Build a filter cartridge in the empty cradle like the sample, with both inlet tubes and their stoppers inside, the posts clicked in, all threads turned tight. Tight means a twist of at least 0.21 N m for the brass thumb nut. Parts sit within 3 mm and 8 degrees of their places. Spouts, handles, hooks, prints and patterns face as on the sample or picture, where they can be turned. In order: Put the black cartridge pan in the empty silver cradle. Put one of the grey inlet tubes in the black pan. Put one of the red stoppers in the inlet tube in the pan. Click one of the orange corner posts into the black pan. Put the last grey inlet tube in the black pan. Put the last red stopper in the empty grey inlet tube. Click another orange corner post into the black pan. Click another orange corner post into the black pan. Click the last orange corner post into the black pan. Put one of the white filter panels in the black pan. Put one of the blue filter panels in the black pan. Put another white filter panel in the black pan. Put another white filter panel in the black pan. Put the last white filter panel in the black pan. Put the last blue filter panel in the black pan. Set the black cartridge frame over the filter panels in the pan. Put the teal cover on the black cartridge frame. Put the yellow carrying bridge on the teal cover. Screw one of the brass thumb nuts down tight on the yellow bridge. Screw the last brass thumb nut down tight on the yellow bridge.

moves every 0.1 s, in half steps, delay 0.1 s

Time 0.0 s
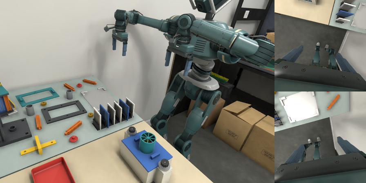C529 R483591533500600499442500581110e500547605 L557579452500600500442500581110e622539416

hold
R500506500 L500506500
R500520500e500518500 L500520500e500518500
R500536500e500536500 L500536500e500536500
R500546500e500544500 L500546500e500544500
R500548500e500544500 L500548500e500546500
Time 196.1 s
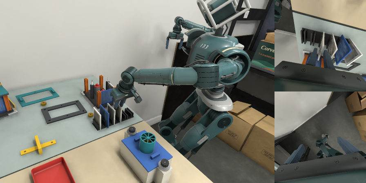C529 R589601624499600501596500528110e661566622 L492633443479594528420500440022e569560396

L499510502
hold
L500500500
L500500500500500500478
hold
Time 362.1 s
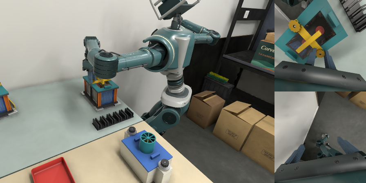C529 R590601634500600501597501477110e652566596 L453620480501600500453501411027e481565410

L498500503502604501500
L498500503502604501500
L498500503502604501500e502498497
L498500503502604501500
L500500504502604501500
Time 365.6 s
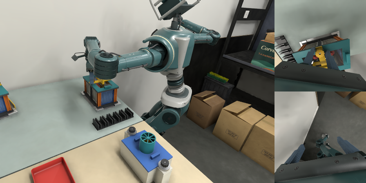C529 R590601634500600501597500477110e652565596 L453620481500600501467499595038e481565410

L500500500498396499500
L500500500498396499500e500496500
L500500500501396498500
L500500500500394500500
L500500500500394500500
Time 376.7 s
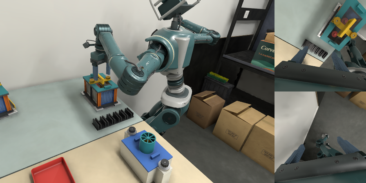C529 R590601634500600501597500477110e652566596 L470599457500600501553499585080e507570395

done
